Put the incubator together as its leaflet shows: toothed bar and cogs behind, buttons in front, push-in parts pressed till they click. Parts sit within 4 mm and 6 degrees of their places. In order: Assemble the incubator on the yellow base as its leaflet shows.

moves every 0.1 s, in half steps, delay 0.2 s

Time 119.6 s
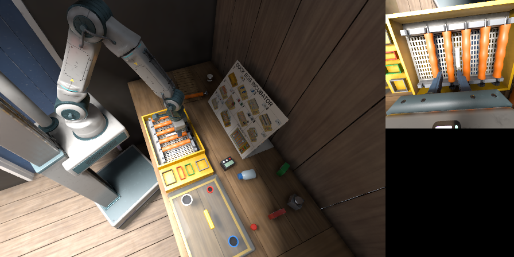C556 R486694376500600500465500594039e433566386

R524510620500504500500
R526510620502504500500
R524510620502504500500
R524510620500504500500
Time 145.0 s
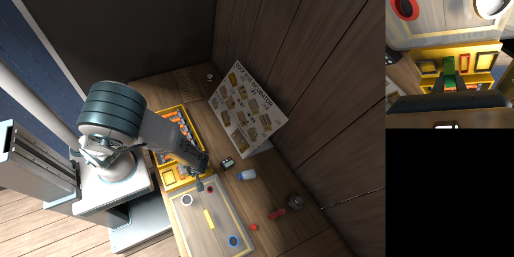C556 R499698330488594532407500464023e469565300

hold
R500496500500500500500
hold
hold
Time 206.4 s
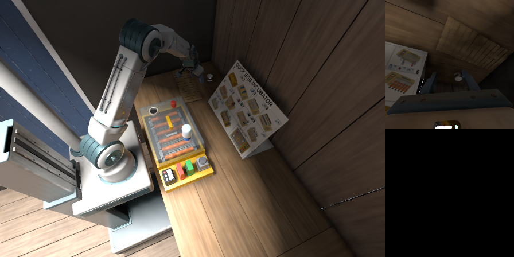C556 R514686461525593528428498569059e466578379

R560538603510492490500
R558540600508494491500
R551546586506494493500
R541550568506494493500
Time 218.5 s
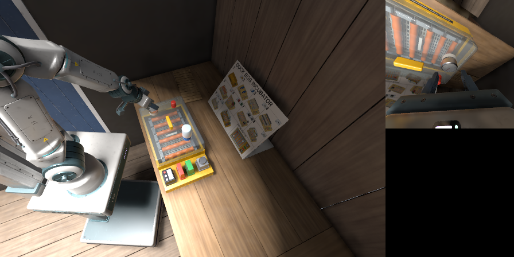C556 R457668395531587538422500563054e407551324

R500486500
R500486500498500502500
R498484498
R498484500498500502500
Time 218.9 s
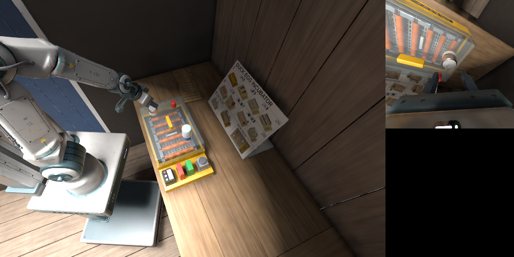C556 R456665395530588537422500563054e405551322

R499466496493500505500
R497428493485500513500
R490404492480500518526
R486408489480498518500
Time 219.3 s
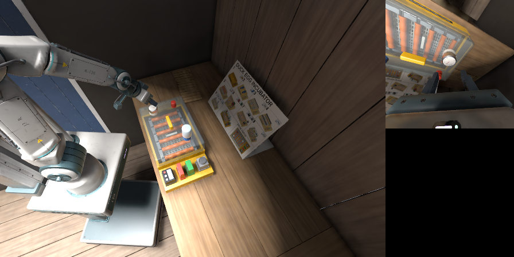C556 R456660394528590534422501563054e400550321

R490440488483500513500
R495486493491500506500
R498514498
R502514498
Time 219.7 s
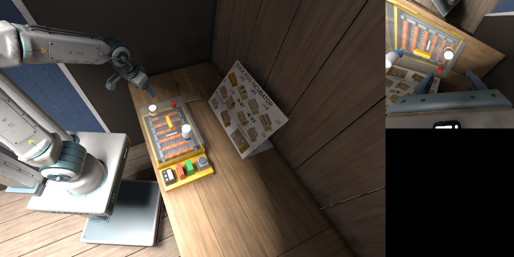C556 R454643393517596522422499562080e390550320

hold
hold
hold
R500500500
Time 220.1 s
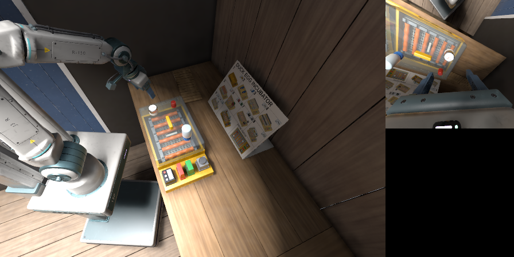C556 R454645392516596521422500562080e392550320

hold
hold
hold
hold
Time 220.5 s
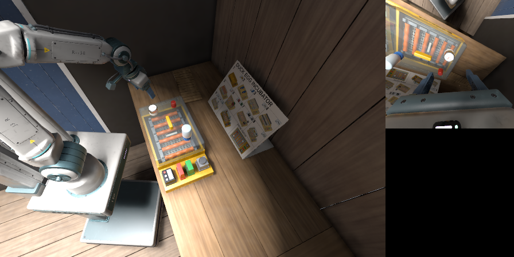C556 R454645392516596521422500562080e392550320

hold
hold
hold
hold
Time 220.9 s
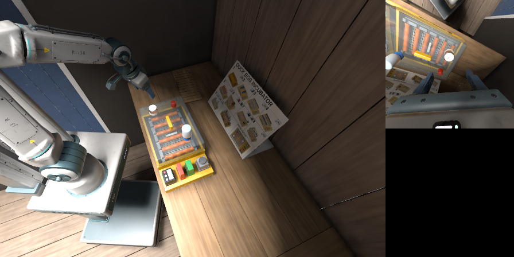C556 R454645392516596521422500562080e392550320

done
